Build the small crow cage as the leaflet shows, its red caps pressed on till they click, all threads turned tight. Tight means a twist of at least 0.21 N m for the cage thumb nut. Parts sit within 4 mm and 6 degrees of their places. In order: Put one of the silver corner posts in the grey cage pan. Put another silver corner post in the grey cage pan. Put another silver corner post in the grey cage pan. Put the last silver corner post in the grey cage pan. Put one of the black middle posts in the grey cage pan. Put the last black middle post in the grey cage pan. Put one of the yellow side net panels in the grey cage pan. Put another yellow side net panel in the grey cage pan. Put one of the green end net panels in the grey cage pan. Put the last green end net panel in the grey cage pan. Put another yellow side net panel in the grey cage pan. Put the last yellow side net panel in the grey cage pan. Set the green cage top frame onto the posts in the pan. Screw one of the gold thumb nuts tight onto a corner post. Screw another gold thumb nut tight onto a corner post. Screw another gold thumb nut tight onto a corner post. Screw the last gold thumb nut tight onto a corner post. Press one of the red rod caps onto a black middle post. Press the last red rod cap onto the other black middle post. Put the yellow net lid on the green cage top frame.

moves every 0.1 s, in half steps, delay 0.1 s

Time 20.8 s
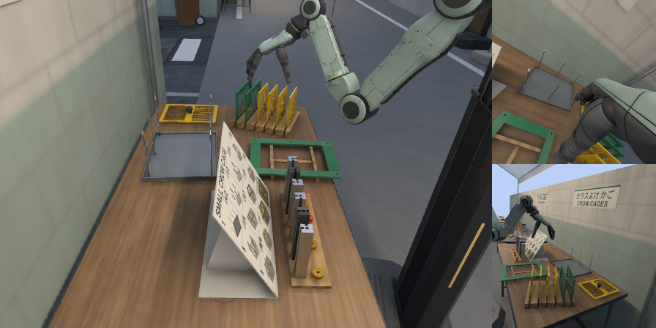C534 R526608550500600500402500520115t519487648i527625649m505626650r484626645e596615508

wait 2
Ri501500500m501500500r500488501
Ri502500500m502500500r500451492
Ri503500500m502500500r502430465
Rm502500500r503440438
Rr504472445
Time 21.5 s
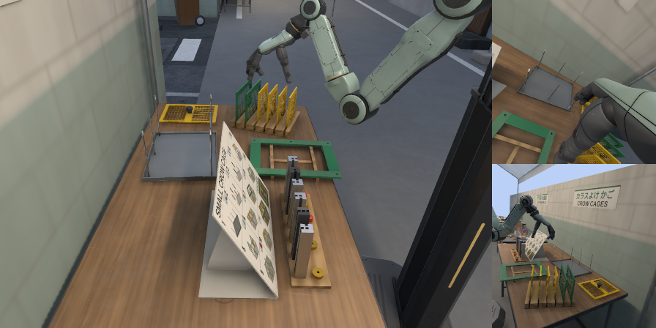C534 R526608550500600500402500520115t519487648i529625649m507626650r483576636e596615508

hold
Rr500500491
hold
B497500500
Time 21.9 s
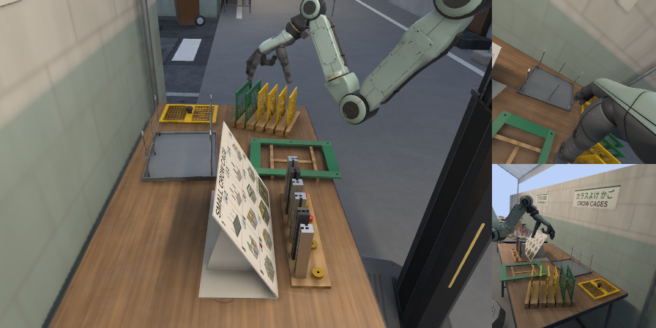C534 R526608550500600500402500520115t519487647i530625649m508626650r487548581e596615508

B488500500
B477500500
B466500500
B458500499
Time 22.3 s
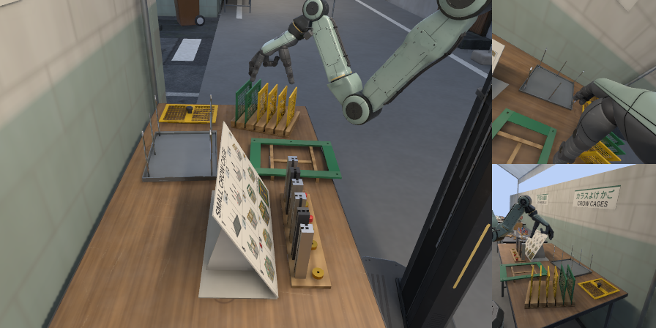C534 R530608549501600500402501520115t519487647i530625649m508626650r487548580e601615507

B451500499
B446500500
B443500500
B444500499
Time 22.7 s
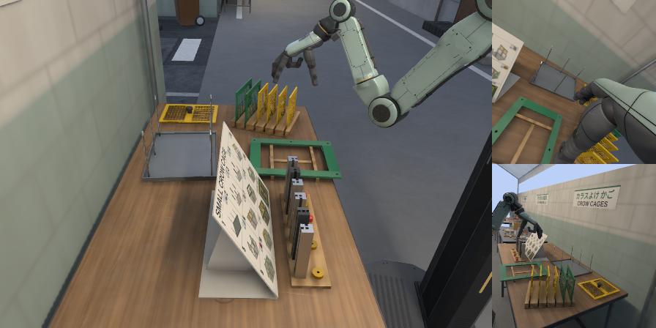C534 R552608545500600500402500520115t519487647i530625649m508626650r487548580e622615503

B447500499
B453500500
B460500500
B469500500
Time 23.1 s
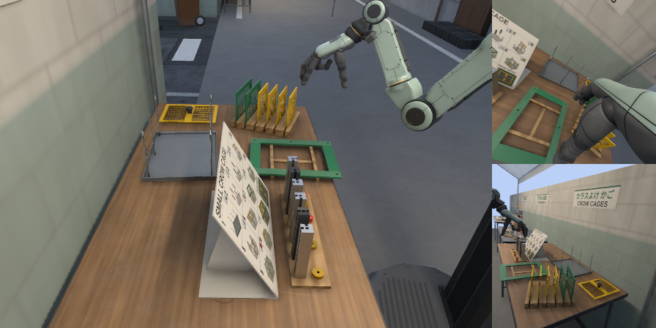C534 R576607540500600500402500520115t519487647i530625649m508626650r487548580e645615498

B479500500
B490500500
B498500497
B501500491
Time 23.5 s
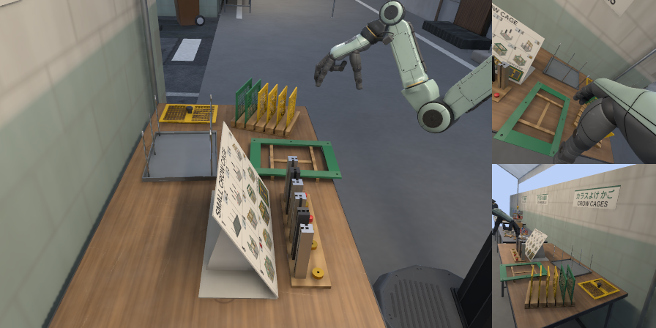C534 R585607538500600500402500520115t519487647i530625649m508626650r487548580e655615496

B501500482
B500500474
B500500468
R504498502 B500500461
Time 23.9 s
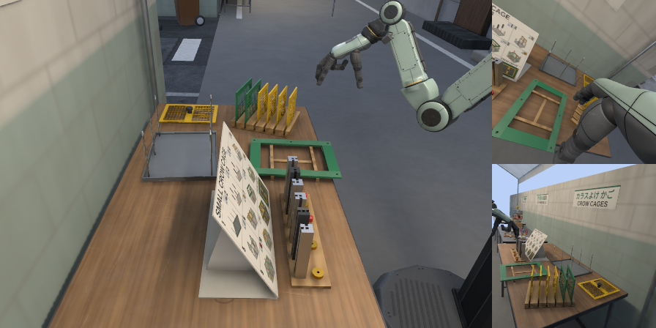C534 R588608545500600500403500525115t519487647i530625649m508626650r487548580e656615499

B500500455
B500500450
R502500501 B500500445
B500500441
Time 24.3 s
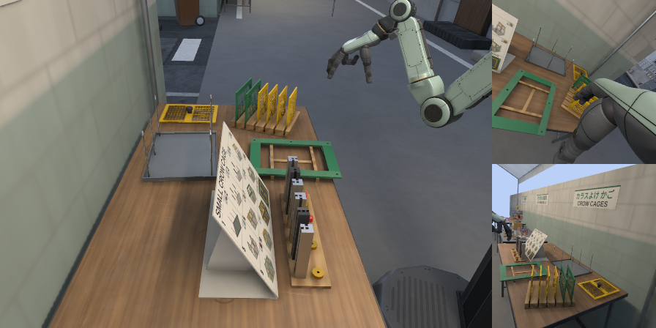C534 R602608560500600500407500538115t519487647i530625649m508626650r487548580e663615506

B500500438
B500500436
B500500434
R500500500 B500500434
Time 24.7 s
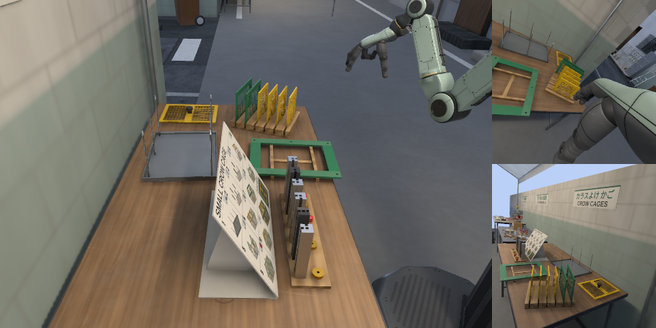C534 R624608578500600500416500555115t519487647i530625649m508626650r487548580e673615514

B500500434
B500500435
B500500438
B500500442
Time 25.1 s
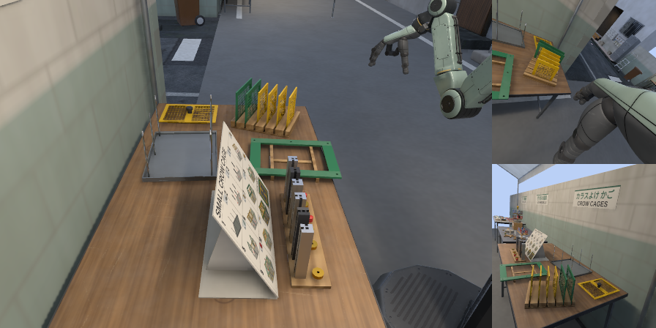C534 R650608593500600500429500571115t519487647i530625649m508626650r487548580e685615520

B500500446
B500500450
B500500455
B500500461
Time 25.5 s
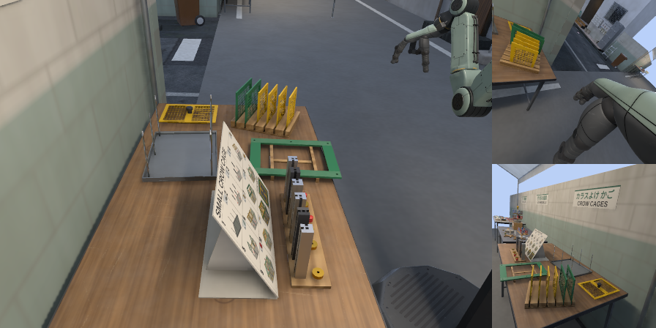C534 R674608601500600500442500582115t519487647i530625649m508626650r487548580e696615523

R498500499 B500500469
B500500476
B500500483
R496500500 B500500491
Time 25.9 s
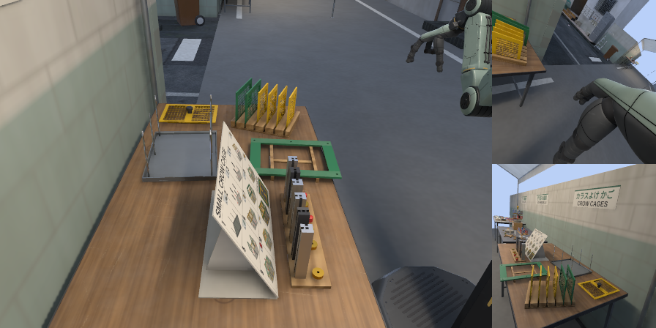C534 R689608604500600500451500587115t519487647i530625649m508626650r487548580e703615523

B501500498
B506500504
R500500500 B513500509
B520500514
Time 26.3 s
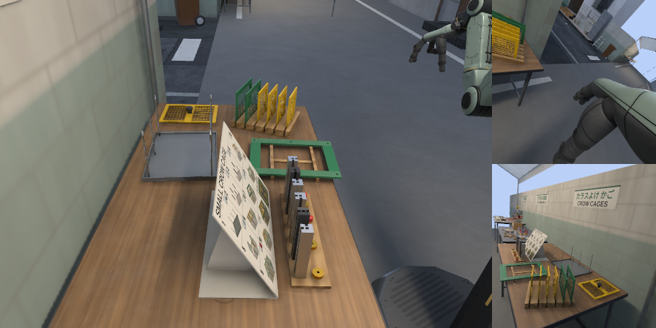C534 R690608604500600500452500588115t519487647i530625649m508626650r487548580e703615524

B527500519
B533501523
B539501527
R496500500 B545501529
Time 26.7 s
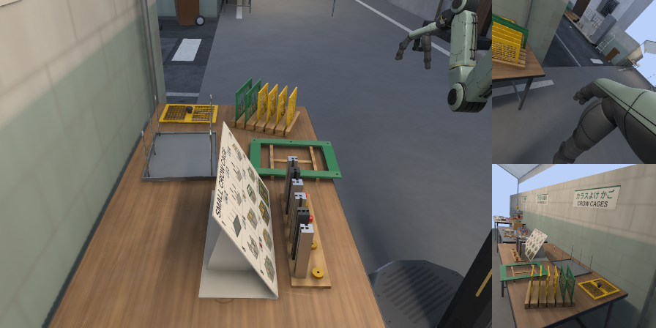C534 R677608613500600500447500585115t519487647i530625649m508626650r487548580e694615534

B550501533
B554502536
B557502539
B560502539
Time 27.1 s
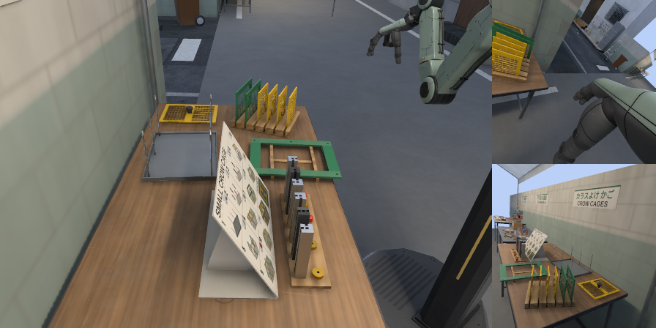C534 R649608628500600500439500579115t519487647i530625649m508626650r487548580e675615550

B562502540
B563502541
B563503542
B562503542
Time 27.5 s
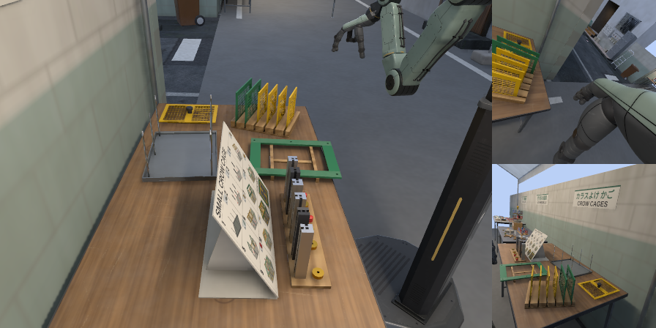C534 R614608642500600500430500571115t519487647i530625649m508626650r487548580e649615569

B560502539
B558502537
B555502537
B552502534
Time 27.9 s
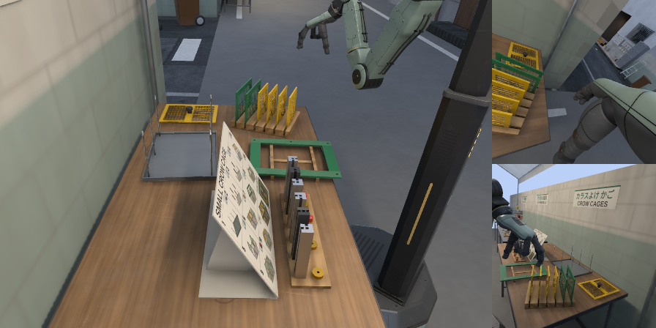C534 R577608652500600500421500562115t519487647i530625649m508626650r487548580e621615583

B547502530
B542502527
B536501523
B530501518
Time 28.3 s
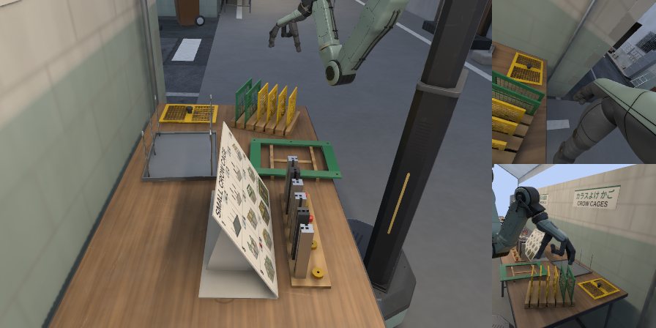C534 R547608656500600500415501553115t519487647i530625649m508626650r487548580e598615592

R504498500 B523501515
B516501510
B509501505
hold
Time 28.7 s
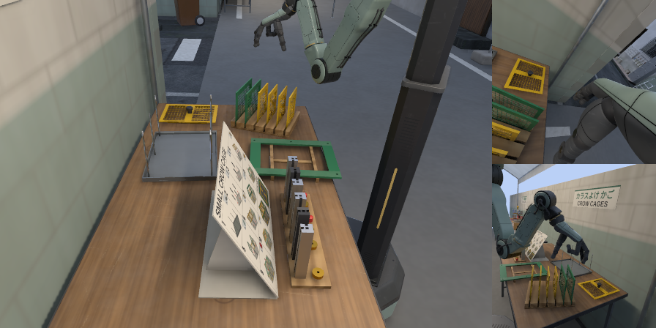C534 R532608657500600500413501549115t519487647i530625649m508626650r487548580e586615596

hold
hold
hold
hold
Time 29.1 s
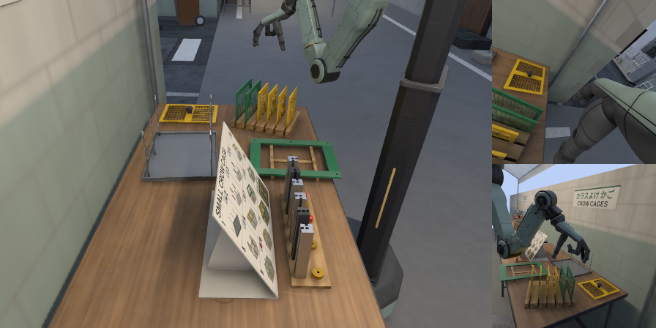C534 R532608657500600500413500549115t519487647i530625649m508626650r487548580e586615596

hold
hold
hold
B500500500
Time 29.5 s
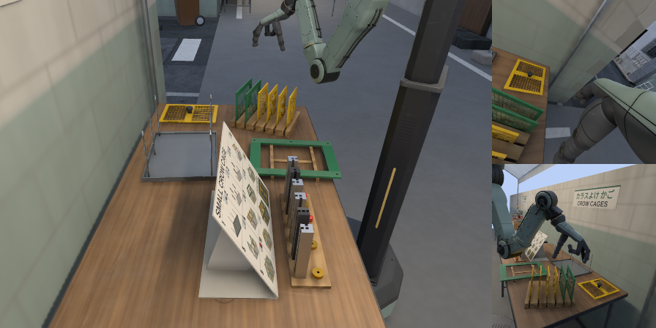C534 R532608657500600500413500549115t519487647i530625649m508626650r487548580e585615596

hold
hold
hold
hold
R496502485t500502501i500495501m500498500
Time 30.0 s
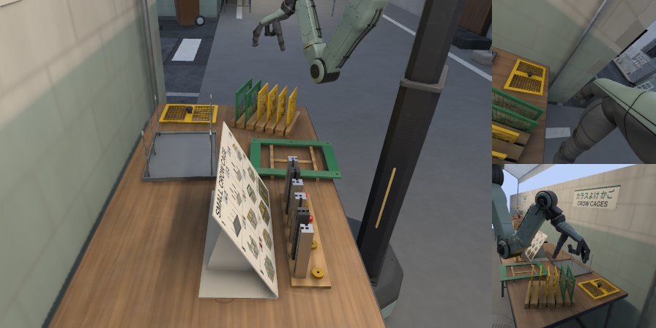C534 R532608657500600500413500549115t519487647i530625649m508626650r487548580e585615596

R490506466t500506501i500492501m500494500
R483512438498496499500t500509501i500489500m500491500
R478518416496494500500t500511501i500490500m500489500
R473522396496494500500t500509501i500490500m500489500
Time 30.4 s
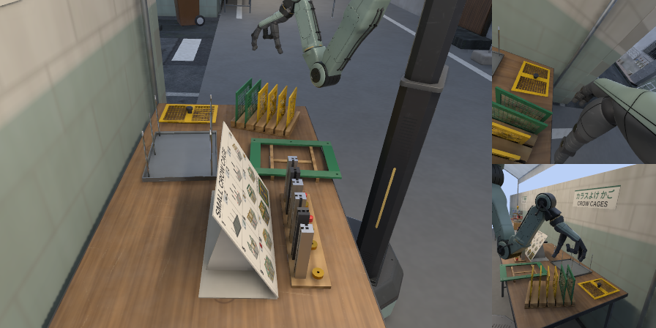C534 R529610647500600499412501548104t519493648i530614650m508618650r487548580e585617591

R471524386496492500500t500506500i500490500m500489500
R470524383496492500500t500504499i500489500m500489500
R468524382495492502500t500502498i500489500m500489500
R471524381493492501500t500506499i500495500m500489500
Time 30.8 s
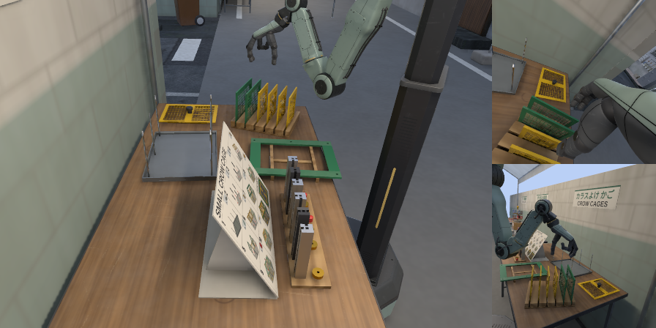C534 R522615622500600497410502543081t520502649i530601650m508604650r487548580e587623576

R475524381493492501500t500508500i500495500m500495500
R479522383495494502500t500510500m500495500
R482522382495494502500t500511500
R486518382494492499500t500503500i500498500m500497500r500500499
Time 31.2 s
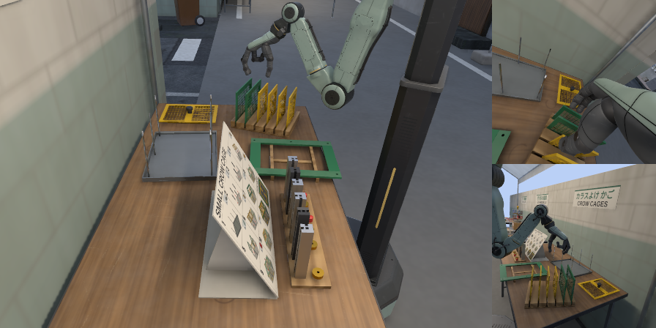C534 R517620596500600493408503538064t520512649i530595650m508596650r487548580e593626562

R488514383494492499500m500499500
R490508388495492502500t500501500
R492504392495494502500t500504500i500498500m500498500
R493500395495494502500t501515498i500493499m500493498r500501498
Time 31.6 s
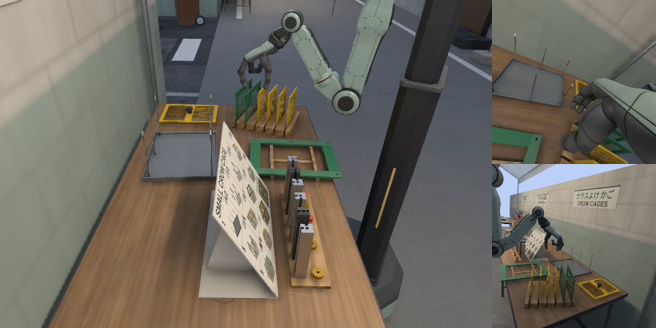C534 R515623570500600491406504533060t520515649i530593650m508594650r487548579e600628554

R494500397495494502500t500502500i501501500m501500500r500500501
R496500398493494501500m500503500r500500501
R497500396493494501500t499495501i500504500m500504501
R499500397495492502500
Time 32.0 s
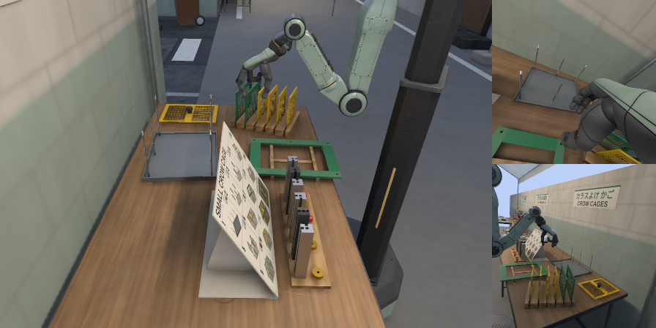C534 R514623547500599487404504529055t520520649i531593650m508593650r487548580e603628551

R500500395495492502500
R500500394495494502500
R500500391496494500500
R499500386494494499500
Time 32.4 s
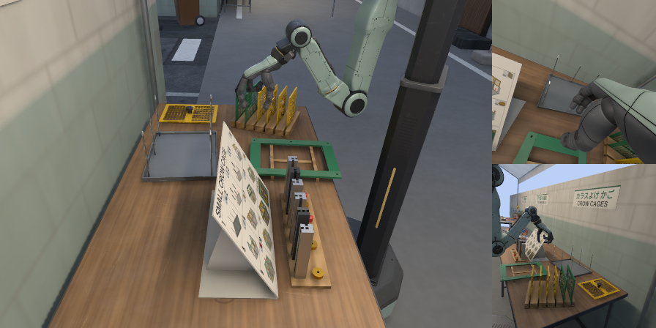C534 R514623523499599485403503524056t519519649i530593650m508594650r487548580e602628549

R502498381493492501500
R506500378493492501500
R508500377495492502500
R510502378495494502500
